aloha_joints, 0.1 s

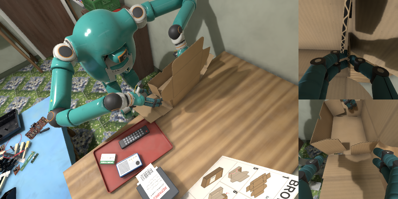R joints 75 53 -39 106 103 -65 49, 481 -7 920, -5 78 -63, 99 11 6, 100, tips 0 -59 146, 12 58 147, -12 58 147. L joints 79 93 -58 138 -122 72 169, 478 288 885, 53 5 -85, -9 100 0, 0, tips 0 9 145, 12 -6 146, -12 -4 146. Torso joints 403. Base. Camera 883 -214 1523, -53 25 -81, 60 78 -16
[1.373, 1.627, -1.008, 2.401, -2.124, 1.252, 2.948, 0.00, 0.000, 0.009, 0.145, 0.012, -0.006, 0.146, -0.012, -0.004, 0.146, 1.303, 0.930, -0.680, 1.845, 1.791, -1.127, 0.847, 0.79, 0.000, -0.059, 0.146, 0.012, 0.058, 0.147, -0.012, 0.058, 0.147, 0.403, 0.000, 0.000, 0.000]

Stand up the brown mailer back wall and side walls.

[1.368, 1.619, -1.016, 2.389, -2.119, 1.251, 2.940, 0.00, 0.000, -0.014, 0.132, 0.012, 0.012, 0.136, -0.012, 0.014, 0.137, 1.237, 0.915, -0.665, 1.821, 1.817, -1.081, 0.836, 0.79, 0.000, -0.059, 0.146, 0.012, 0.057, 0.147, -0.012, 0.058, 0.147, 0.403, 0.000, 0.000, 0.000]
